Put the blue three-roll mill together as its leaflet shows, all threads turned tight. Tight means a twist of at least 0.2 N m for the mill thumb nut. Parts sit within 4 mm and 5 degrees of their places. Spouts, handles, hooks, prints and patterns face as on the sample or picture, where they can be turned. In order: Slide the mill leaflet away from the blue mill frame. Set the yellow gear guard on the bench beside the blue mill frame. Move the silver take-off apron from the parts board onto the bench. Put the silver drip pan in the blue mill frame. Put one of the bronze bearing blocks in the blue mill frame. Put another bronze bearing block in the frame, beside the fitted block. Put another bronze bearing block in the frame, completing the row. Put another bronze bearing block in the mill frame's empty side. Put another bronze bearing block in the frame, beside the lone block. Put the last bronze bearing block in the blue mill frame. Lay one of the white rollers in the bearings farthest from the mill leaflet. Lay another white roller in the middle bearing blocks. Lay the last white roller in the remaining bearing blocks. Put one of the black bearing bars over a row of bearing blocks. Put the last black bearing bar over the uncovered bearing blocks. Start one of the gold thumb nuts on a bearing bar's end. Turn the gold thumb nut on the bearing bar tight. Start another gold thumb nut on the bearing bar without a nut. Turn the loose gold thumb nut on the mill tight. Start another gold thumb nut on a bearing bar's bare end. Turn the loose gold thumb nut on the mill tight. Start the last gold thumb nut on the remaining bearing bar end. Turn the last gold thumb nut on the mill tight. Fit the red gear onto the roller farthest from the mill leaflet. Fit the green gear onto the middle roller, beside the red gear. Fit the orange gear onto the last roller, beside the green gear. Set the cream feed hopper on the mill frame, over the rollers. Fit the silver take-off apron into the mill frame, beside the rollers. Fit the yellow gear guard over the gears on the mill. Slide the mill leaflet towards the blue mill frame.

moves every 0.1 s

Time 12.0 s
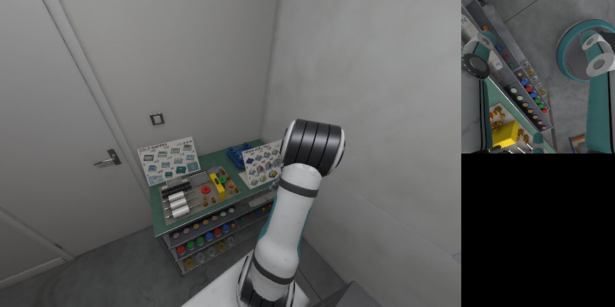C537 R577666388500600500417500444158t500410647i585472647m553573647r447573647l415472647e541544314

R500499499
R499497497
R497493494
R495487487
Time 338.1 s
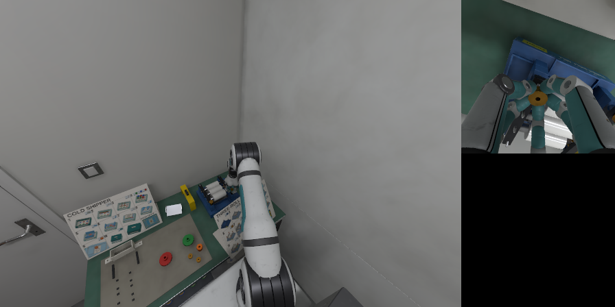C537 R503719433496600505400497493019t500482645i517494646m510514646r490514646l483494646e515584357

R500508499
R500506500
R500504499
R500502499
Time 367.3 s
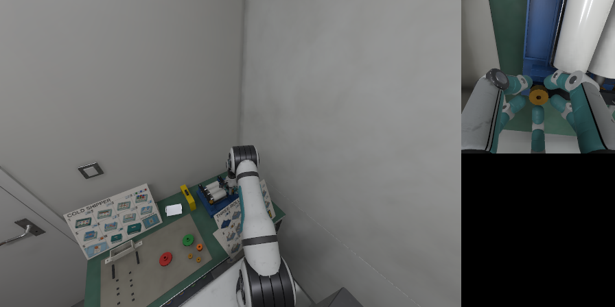C537 R503722433500600500511500599036t500474646i525492647m515521647r485521647l475492646e514589359

R501499498500448500500
R501499499500448500500
R500499499501449500500
R500499499501449500500
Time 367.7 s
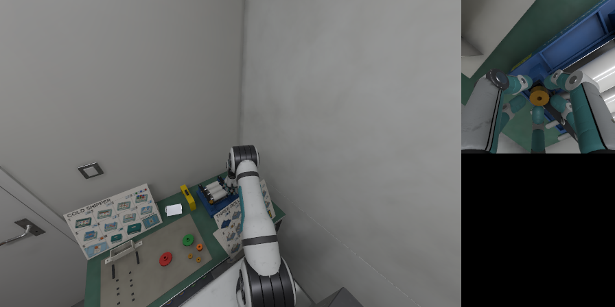C537 R503722433500600500437500578036t500474646i525492647m515521647r485521647l475492646e514589359

R500498499500448500500
R500498499500448500500
R500499499500449500500
R501499499500449500500
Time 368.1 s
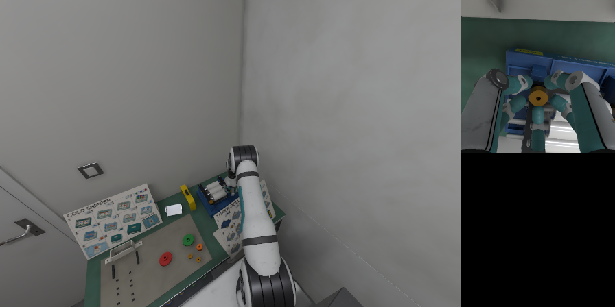C537 R503722433500600500400500510036t500474646i525492647m515521647r485521647l475492646e514589359

R501499499500448500500
R500499499501448500500
R500499499501448500500
R500499499500448500500
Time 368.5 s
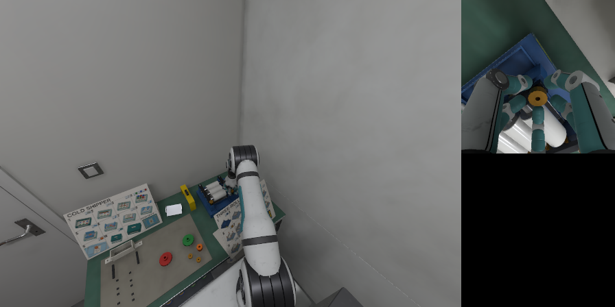C537 R503722433500600500424500435036t500474646i525492647m515521647r485521647l475492646e514589359

R500499499500449500500
R500500499501449500500
R501500499501451500500
R501499499500468500500
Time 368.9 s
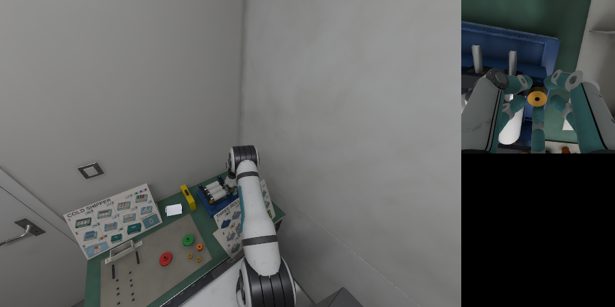C537 R503722433500600500487500401036t500474646i525492647m515521647r485521647l475492646e514589359

R500499499500488500500
hold
Rt500501501i498500500m499498500r501498500l501500501
Rt500504501i495501500m497495500r503496500l504501501
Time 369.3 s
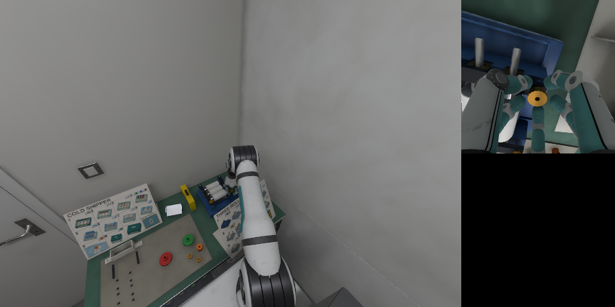C537 R503722433500600500492500400035t500474647i524492647m515520647r485521647l475492647e514589359

Rt500508500i494502500m496495500r503495500l507502500
Rt500506500i495502500m496495500r503495500
Rt500506499i494502499m496495499r503495499l506502499
Ri497501499m498498499r502497499
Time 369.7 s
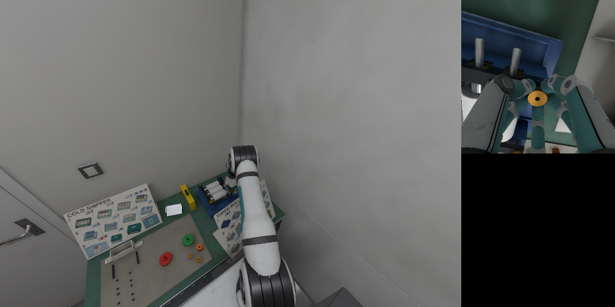C537 R503722433500600500492500400022t500481647i518494647m511515647r488516647l481494647e514589359

Rt500504498i495502497m496495497r504495497l506502497
Rt500507496i491503495m494492494r507491494l510503494
Rt500509495i488504494m492490493r508489493l513504493
Rl512504493
Rm493491494
Ri490503494
hold
R501498499500503500500
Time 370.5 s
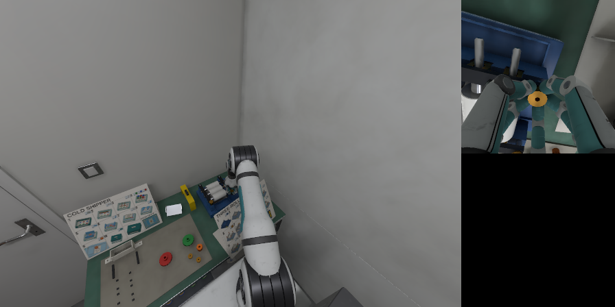C537 R503723433500600500492500400020t500482646i517494646m510514646r489515646l482495646e514589359

R501498499500520500500
R501498499500539500500
R501498499500549500500i490505494m493490494r507488493l513503493
R501498499500552500500t500510495i488505493m492489492r509487491l515503492
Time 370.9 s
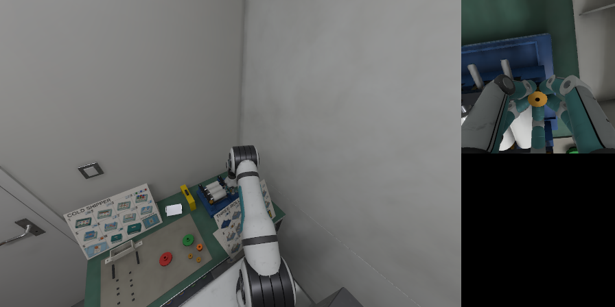C537 R503723433500600500444500417020t500482646i517494646m510514646r489516646l482495646e514589359

R501498499500552500500t500511494i486506492m490487491r510485490l517504491
R501498499500551500500l517504490
R501498499500552500500
R501498499500552500500
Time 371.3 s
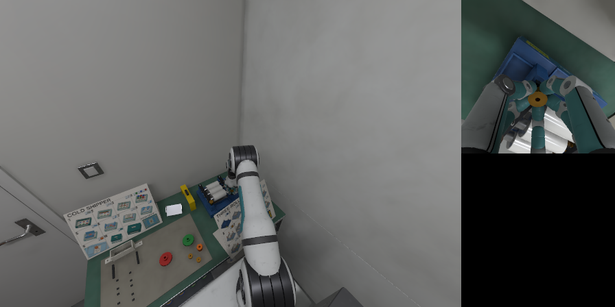C537 R503723433499600500404500472020t500483646i516495646m510514646r489515646l482495646e514589359

R501498499500552500500i486505491
R501498499500552500500
R501498499500551500500
R502498499500551500500
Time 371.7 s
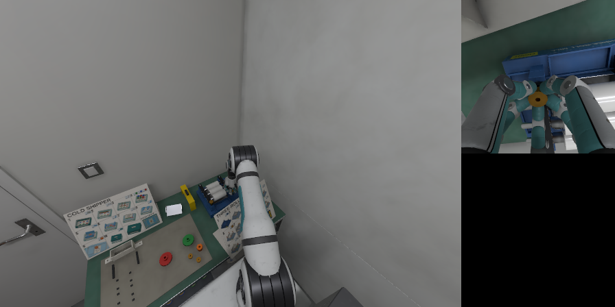C537 R503723433500600500418499557020t500483646i516495645m510514646r489515646l483495646e514589359

R502498499500552500500
R502498499499552500500
R502498499499552500500
R502498499500552500500
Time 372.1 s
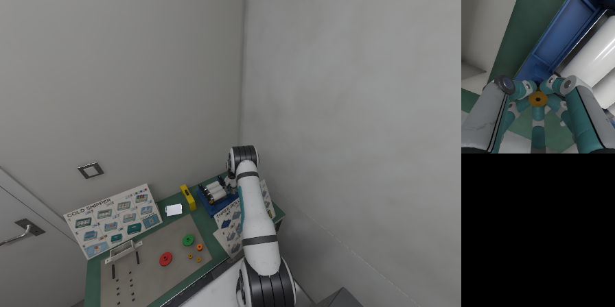C537 R503723433500600500484500599019t500483646i517494646m511514646r490515646l483495646e514589359

R502498499500552500500i485507491m489487490r509484490l516503491
R502498499500552500500
R502498499500552500500
R502498498500551500500
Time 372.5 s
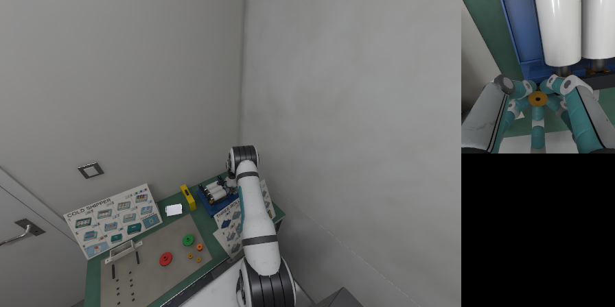C537 R503723433500600500559500580019t500482646i517494646m511513646r489515646l483495646e514589359

R502498498500551500500
R502498498500552500500
R502498498500552500500
R501498498500552500500
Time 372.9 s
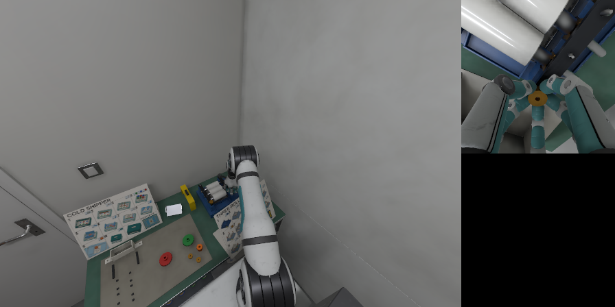C537 R503723433500600500599500514019t500482646i517494646m511513646r489514646l483494646e514589359

R501498498500552500500
R501498498500552500500
R501498498500552500500
R501498499500551500500
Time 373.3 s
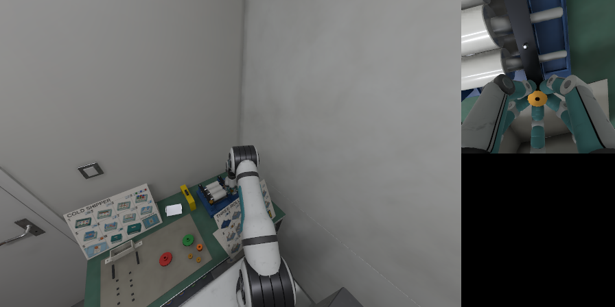C537 R503723433500600500579501439019t500482646i517494646m510513646r489514646l483494646e514589359

R501498499500551500500t500512493m489489491r509486490
R501497499500540500500t500506497i493504496m495494496r505493496l509502496
R501497499500519500500t500499500i501500500m501500500r501500500l501500500
Rr500501500l500500499
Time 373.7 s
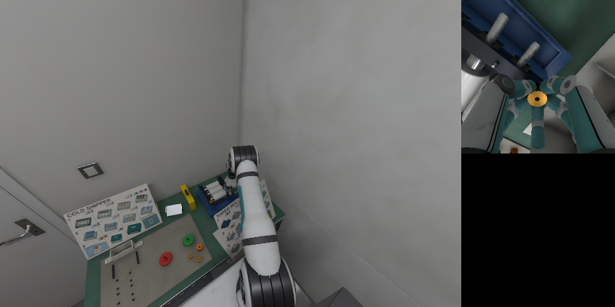C537 R503723433500600500535500406021t500481646i517494646m510514646r488515646l482494647e514589359

Rt500499500i501500500m501500500l500500499
R501499499500500500500m500500499r500500499l500500499
R500499499t500499499i501500499m501501499r500500499l500500499
Rt500495500i505498500m503504500r497503500l496499500
Rt500494500i506498501m504506501r496505500l495498500
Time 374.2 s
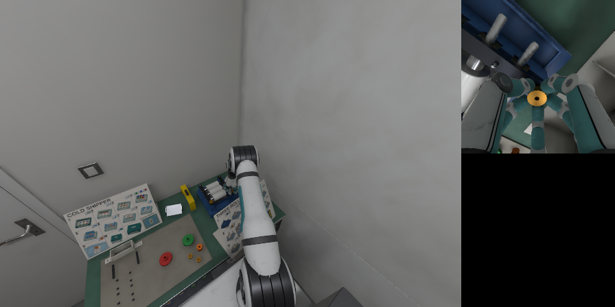C537 R503723433500600500534500406025t500478646i519494645m512515645r487517646l480493646e514589359

Rr497504500
Rt500498500
Rm501502500l499500500
R500498499m500501500
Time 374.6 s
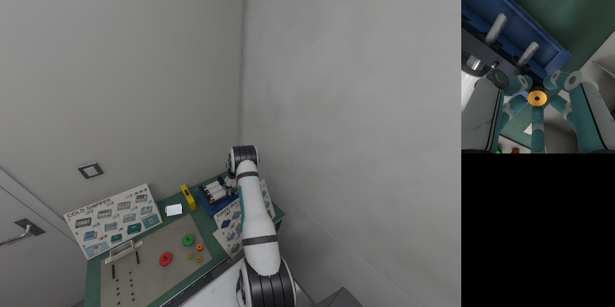C537 R503722433500600500534500406036t500474646i524492647m515520646r484521646l475492646e514589359

R501498499500492500500
R501499499500477500500
R500499499500464500500
R500499499500455500500
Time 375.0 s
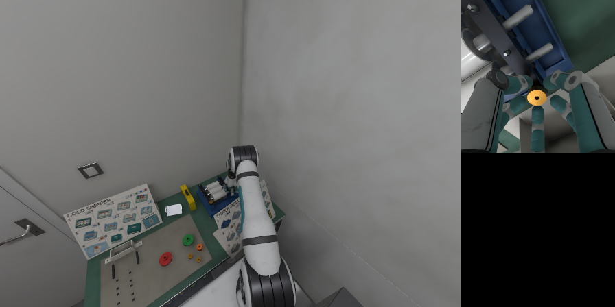C537 R503722433500600500569500428036t500474646i524492647m515521646r484521646l475492646e514589359

R500499498500450500500
R500499498500448500500
R500499499500448500500
R501499499500449500500
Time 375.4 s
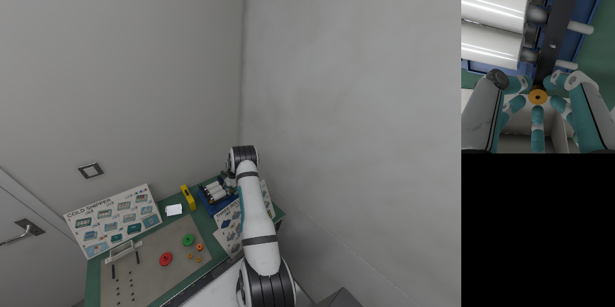C537 R503722433500600500600500498036t500474646i524492647m515521646r484521646l475492646e514589359

R501499499500449500500
R500498499500448501500
R500498499500448501500
R501499499501448500500
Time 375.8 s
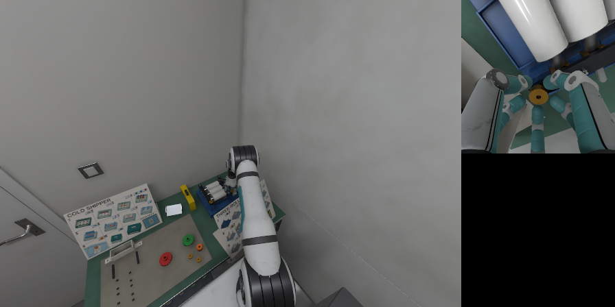C537 R503722433499600500571500570036t500474646i524492647m515521646r484521646l475492646e514589359

R501500499501448500500
R500499499500449500500
R500499499500449500500
R500499499500448500500
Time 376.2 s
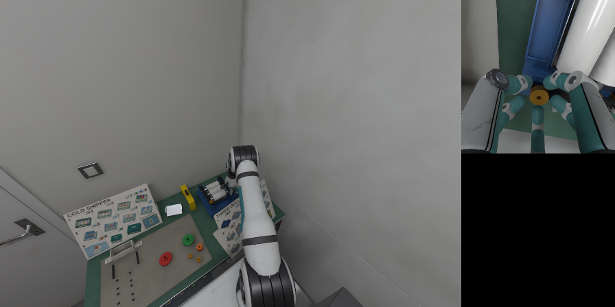C537 R503722433499600500500500600036t500474646i524492647m515521646r484521646l475492646e514589359

R500499499500448500500
R500499499501448500500
R500499499501449500500
R501498499500449500500
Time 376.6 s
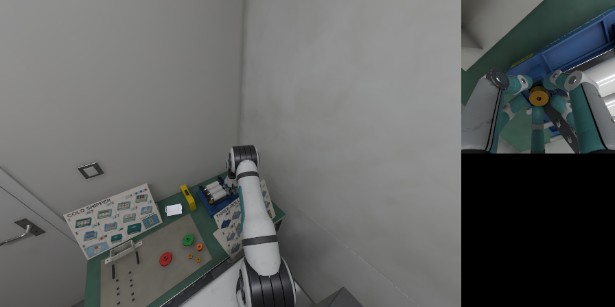C537 R503722433499600500428499570036t500474646i524492647m515521646r484521646l475492646e514589359

R501499500500448500500
R500499499500448500500
R500499499500448500500
R500499499501448500500
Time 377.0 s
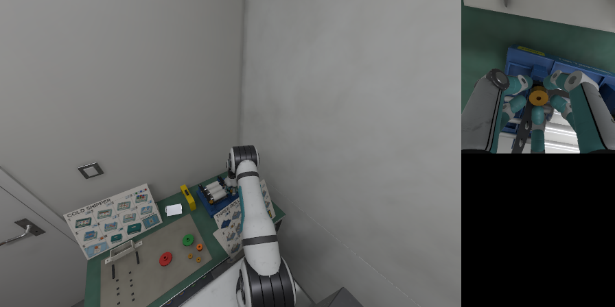C537 R503722433499600500400499497036t500474646i524492647m515521646r484521646l475492646e514589359

R500499498501449500500
R500499498500449500500
R500499499500448500500
R501500500501456500500
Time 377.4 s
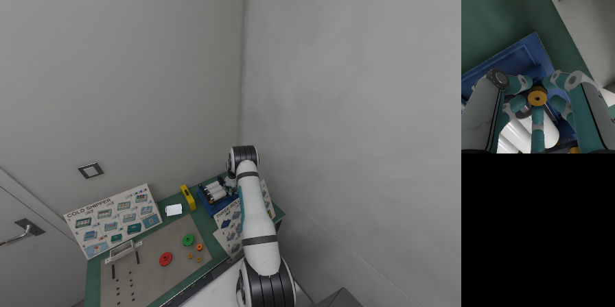C537 R503722433499600500425499434036t500474646i524492647m515521646r484521646l475492646e514589359

R501500499501477500500
hold
hold
Rt500502500i497501500m499498500r501499500l502501500
R500499499500500500500t500506500i495502500m497496500r503496500l505502500
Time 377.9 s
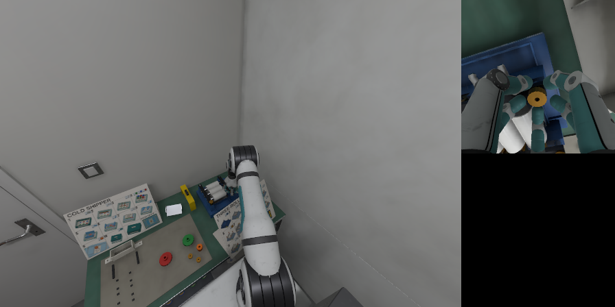C537 R503723433499600500440500420034t500475646i523492647m515520646r485520646l476492646e514589359

Rt500509500m495493500r505493500l508503500
Rt500505500i495502500m497496500r506493500l504501500
Rt500505500i495502500m497496500r503497500l505501500
Rt500501499i498501499m499499499r501499499l503501499
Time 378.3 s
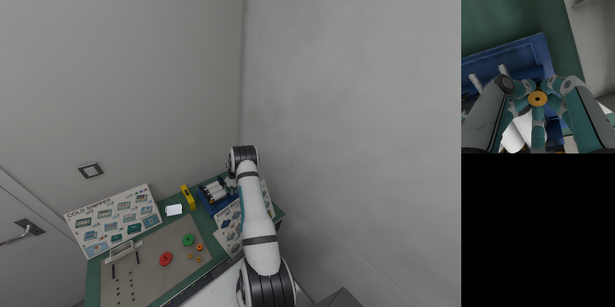C537 R503722433499600500440500420022t500481647i518494647m511515647r488516647l480494647e514589359

R501499499t500506497i493502496m495493496r505494496l509503496
Rt500509495i488504493m492490493r508489493l514505493
Ri489503494r508489493l513504493
Rm493491494
hold
Rt500509495i489503493m492490493r508488492l514505492
Rt500510494i487503492m491488492r509487491l516505490
R501498499500505500500t500511494i485504491m490487491r510486490l517506489
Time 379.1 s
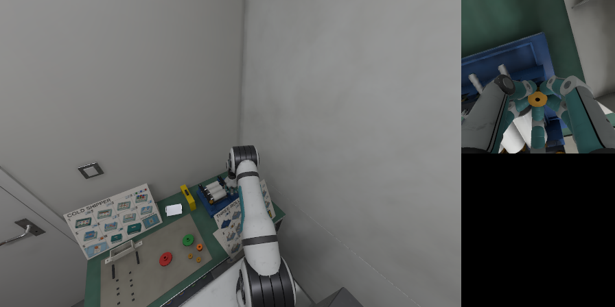C537 R503723433499600500439500421019t500483646i516495645m511514646r489515646l482494646e514589359

R501498499500517500500i486503492
R501498499500531500500
R501498499500543500500m489488491l517505490
R501498499500549500500
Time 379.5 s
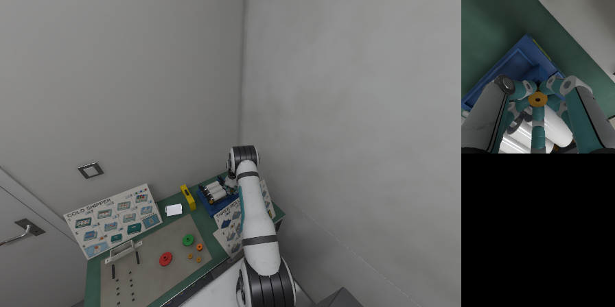C537 R503723433499600500408499461019t500483646i516495645m511513646r490515646l482495646e514589359

R501498499500552500500
R501498499500553500500
R501498499500553500500
R501498499500553500500m488488491r509485490
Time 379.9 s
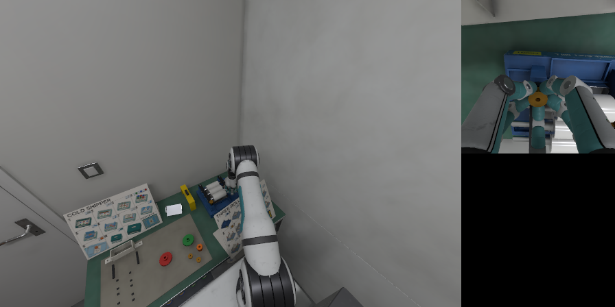C537 R503723433500600500408499539019t500483645i516495645m511513646r490515646l482495646e514589359

R501498499500552500500
R501498500499552500500
R502498500499553500500
R502497499500553500500
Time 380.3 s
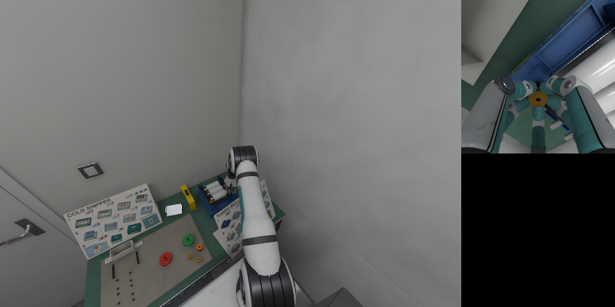C537 R503723433500600500464500593019t500483646i517495645m511513646r490515646l482495646e514590359

R502497499500553500500i486504492m487489490r508484490l517504490
R502498499500553500500
R502498499500553500500
R502497499500553500500
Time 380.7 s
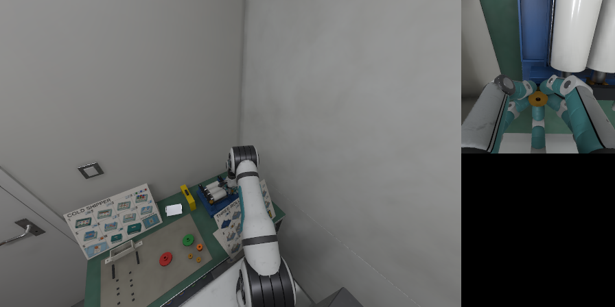C537 R503723433500600500542500591019t500483646i517495646m511513646r490515646l482494646e514589359

R502497499500553500500
R502498499500552500500
R502497499500552500500m486490491r506485491l516504491
R502497499500545500500i487507492m485491491r505484491
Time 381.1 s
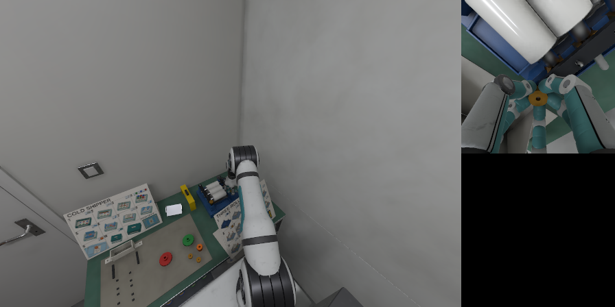C537 R503723433499600500593501536019t500482646i516492646m513512645r492515645l483495646e514589359

R501497499500525500500
Ri488509492m483492491r503483491l516501491
hold
Rt501512493m481493490l517500491
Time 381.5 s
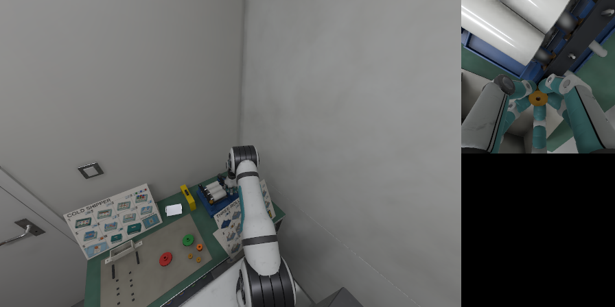C537 R503723433499600500597501524019t500482646i516492646m514512646r492515645l483495645e514589359

Rt500507496i493506496m489495495r503490495l510500495
Rt500501499i499501499m498499499r500498499l502501499
Rt500499500i500499500m501500500r499500500l499501500
Ri500500499m500501500r499501500
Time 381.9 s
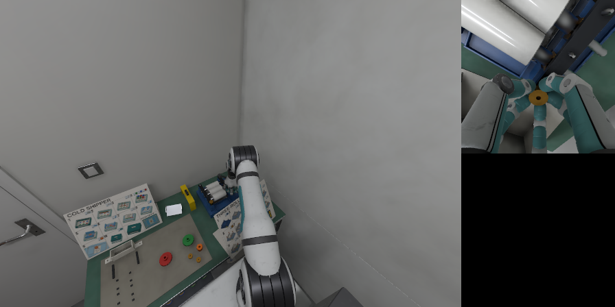C537 R503723433499600500597501524023t500480646i518491646m516512646r492516646l482495646e514589359

Rt500499500i500501500l499500500
R501499499i501501500m499502500r499501500l499500500
R501499499t500497500i504500500m501504500r498503500l496499500
Rt500495500i506500500m501507500r496504501l494498500
Rt500494500i506500500m501507500r495504501
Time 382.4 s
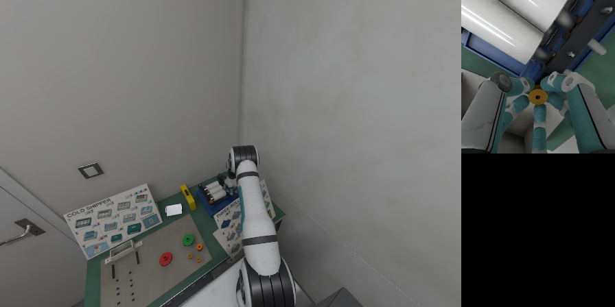C537 R503722433500600500597500523028t500477647i521491646m516516646r490519646l478494646e514589359

Rt500497500m500505501l497498501
Ri501500500r497501500
hold
Ri500501500
Rm499500500
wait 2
Rt500503500i498500500m498498500r501498500l503501500
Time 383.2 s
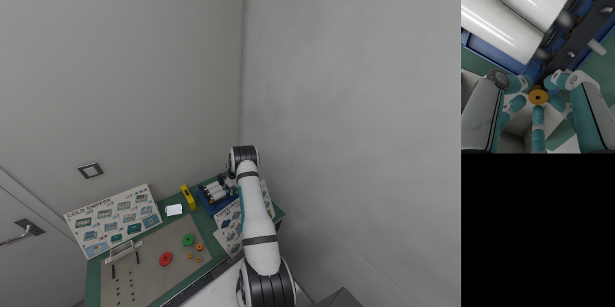C537 R503723433500600500597500523036t500474647i525492646m515521647r485521646l475492647e514589359

Rt500506500i495501500m497496500r503495500l506501500
Rt500509500i492503500m497496500r505493500
Rt500505500i496501500m496495499r503496500l506502499
Rt500501500i496502500m496495500r503496500l506502500
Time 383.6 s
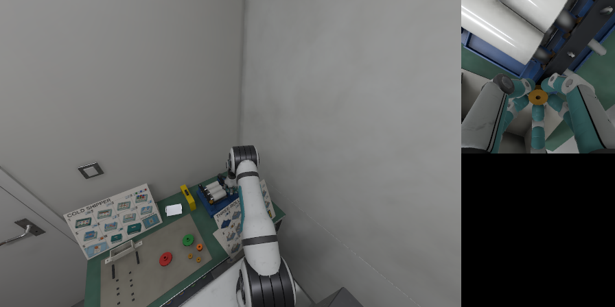C537 R503723433499600500597501523024t500480647i519494647m512517647r489516647l481494647e514589359

Rt500503499i498500499m499498499r501499499l502501499
Rt500508497i491503496m495493496r505493496l508502496
Rt500513494i485505492m492488491r508488492l514505491
Rt500515492i482506489m490486489r510486490l517506489
Rt500514492i483505490m490486490l516505490
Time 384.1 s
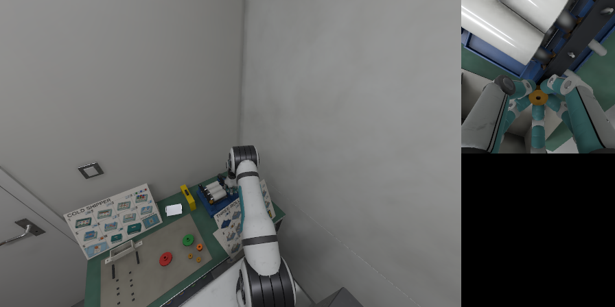C537 R503723433499600500597501523019t500482647i518495646m510515646r491514645l484495646e514589359

Rr509487491l515505491
Rt500513493m491486491
Rr508487491
R501498499500503500500
R501498499500511500500
R501498499500516500500
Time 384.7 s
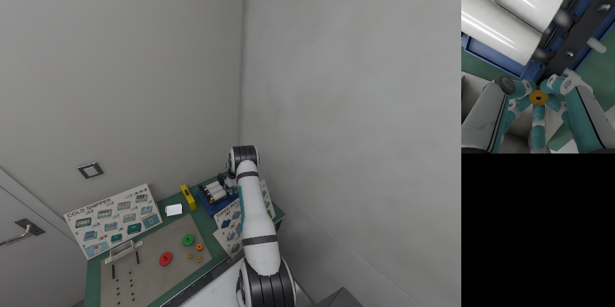C537 R503723433499600500599501516019t500482647i517494646m511514646r491514645l484495646e514589359

R501498499500518500500
R501498500500519499500
R501498500500519499500i485508490m489489491r505485491l515501491
R501498499500518500500i486510490r503484491l516499491
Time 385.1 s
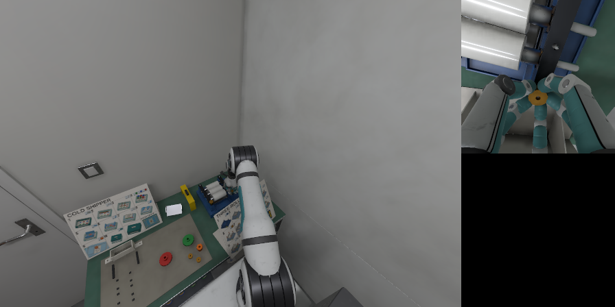C537 R503723433500600500599500489019t500482647i516491646m513512645r494516645l483498645e514590359

R501498499500519500500i486512491m487491492r502483492l517498492
R501498499500519500500i487514491m486492492l517496492
R501498499501519500500i488516491r501482492l517495492
R501498499501519500500t500513492i488517490m485494492r500481491l517493491
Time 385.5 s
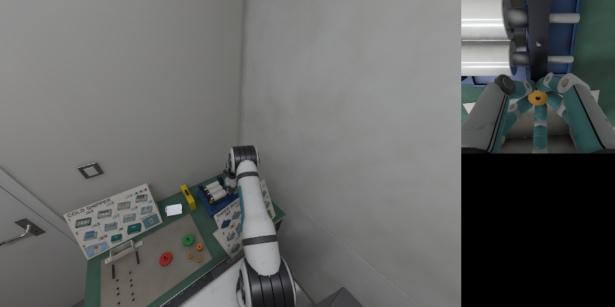C537 R503723433500600500593501462019t500482647i515489645m513511645r494516645l483499645e514589359

R501498499500519500500i488518490m484494492l518492491
R501498500500519500500i488519490m483495492r503484491l518490491
R502498500500519500500
R502498499500520500500i489520490m482495491l518489491
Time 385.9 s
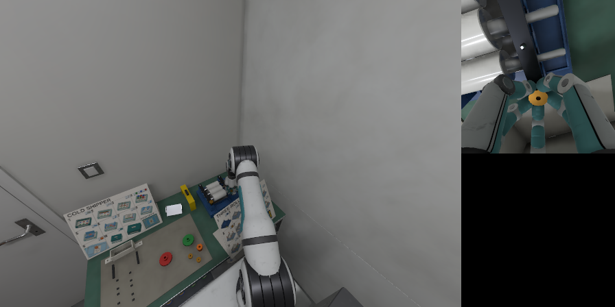C537 R503723433499600500579500439018t500482646i515489645m514511645r490513645l483499645e514589359

R502498499500520500500t500513493m481496492
R502498499500520500500
R502498499500520500500m480497491l519489491
R501498500500520500500
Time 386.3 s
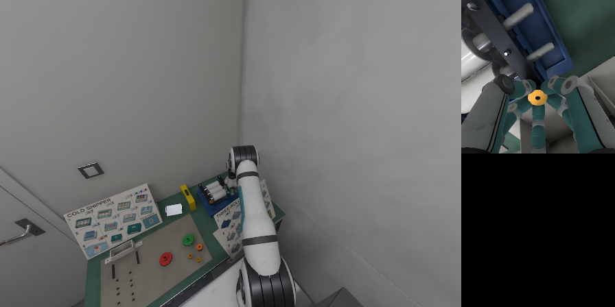C537 R503723432499600500562500421019t500481646i518496646m514510645r491514645l483499645e514589359

R501498500500520500500i486511491m480497492r503484492
R501498500500518499500
hold
R501498499500504500500
